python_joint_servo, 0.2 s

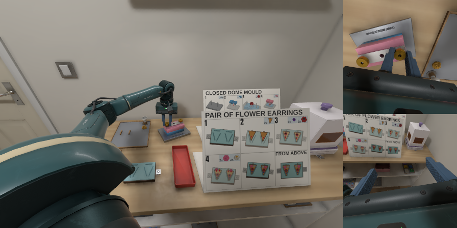R joints -18 50 76 138 -67 82 -32, 299 -342 1127, 77 54 -34, 63 -67 38, 110. L joints 66 65 -59 78 -101 97 -129, 485 474 885, -1 0 -100, -67 74 0, 25. Torso joints 334. Base. Head 44 31. Camera 94 62 1285, 62 60 -51, 70 -72 0
right.servo_j([-0.312, 0.877, 1.329, 2.403, -1.169, 1.436, -0.553])
right.gripper.move(0.110)
left.servo_j([1.158, 1.134, -1.025, 1.353, -1.770, 1.700, -2.244])
left.gripper.move(0.025)
torso.move(0.334)
base.move(0.000, 0.000, 0.000)
head.move(0.769, 0.540)

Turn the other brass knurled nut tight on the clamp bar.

left.servo_j([1.172, 1.134, -1.043, 1.348, -1.768, 1.697, -2.724])
left.gripper.move(0.015)
head.move(0.766, 0.540)
